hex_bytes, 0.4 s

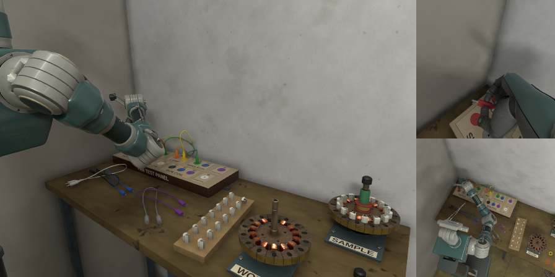R -383 309 1172, -45 89 10, 18 -2 98, 1, tips 17 34 106, 18 57 108, 6 44 65, -10 43 58, -22 41 52. Base. Camera 439, -1 28 96, 100 3 0

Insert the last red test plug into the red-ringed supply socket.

82880A799778536604FFF8008008008008008008008008008008008007FC80A7EF800800800
